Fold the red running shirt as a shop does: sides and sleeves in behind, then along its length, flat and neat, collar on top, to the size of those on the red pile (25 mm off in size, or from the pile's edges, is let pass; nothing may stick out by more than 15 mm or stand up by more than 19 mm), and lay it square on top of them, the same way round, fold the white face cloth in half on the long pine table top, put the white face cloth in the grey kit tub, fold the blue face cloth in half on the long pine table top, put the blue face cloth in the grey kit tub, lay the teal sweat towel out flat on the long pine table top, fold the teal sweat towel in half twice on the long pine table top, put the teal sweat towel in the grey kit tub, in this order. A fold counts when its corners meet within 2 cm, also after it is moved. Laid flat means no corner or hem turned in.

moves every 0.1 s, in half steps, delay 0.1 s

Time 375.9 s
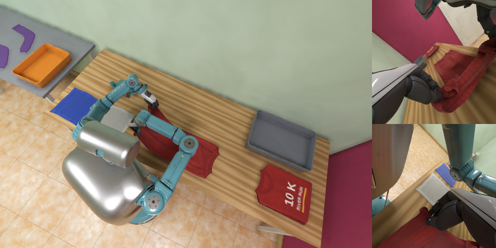C564 R446774368516598493411518543002t515535625i521552626m503552625e522723327 L468774413516598492411518543000t515463625i522449626m504448626e386765401

R497524502501500502500 L497524502501500502500
R494532501 L495532503
R494538501501500502500 L496538500501500502500
R495538503501500502500 L496538500501500502500
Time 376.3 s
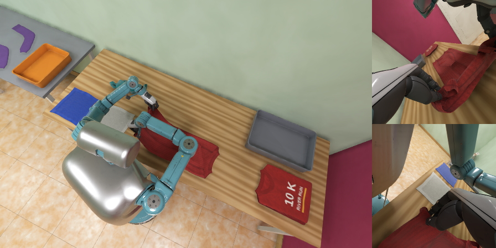C564 R446778369515599493411517543002t515535625i521552626m503552625e522725327 L467778413515599493411517543000t515463625i522449626m504448626e385766400

R495538503501500502500e498536497 L495538503501500502500
R494538501502500503500e497546495 L495538503501500502500
R494538501e496544493 L494538501502500503500
R495536503e493542492 L496536500
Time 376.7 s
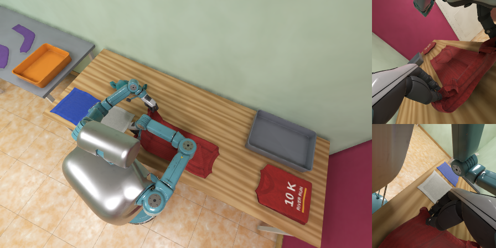C564 R444788369513599494411515543002t515535625i521552626m503552625e521733326 L466788414513599493411515543000t515463625i522449626m504448626e383769397

R497526502501500502500e493538492 L497526502
R498516501e496530493 L498518501
R500508500 L500508500
hold
